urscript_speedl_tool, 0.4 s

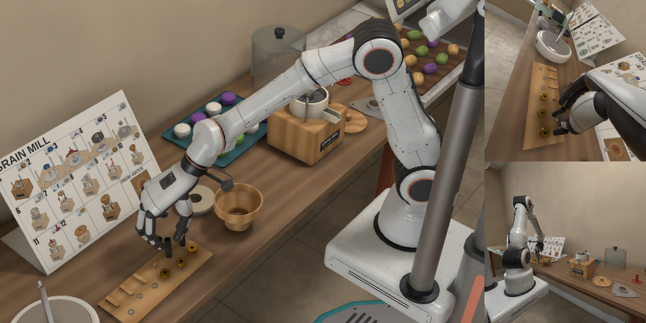R -168 1204 1182, 0 100 0, -92 0 -40, 24, tips 22 44 176, 34 89 178, 9 89 177, -14 57 94, -30 56 85. Base. Camera 1275, 1 63 78, 100 -1 0

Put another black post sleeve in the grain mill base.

speedl(in_tool([0.000, 0.000, 0.000, 0.00, 0.00, 0.00]), a=5)
rq_move(226)
set_thumb([-0.001, 0.012, 0.000])
set_index([0.000, -0.010, 0.000])
set_middle([0.000, -0.010, 0.000])
set_ring([0.000, 0.000, 0.000])
set_little([0.000, 0.000, 0.000])
set_base([0.000, 0.000, 0.000])
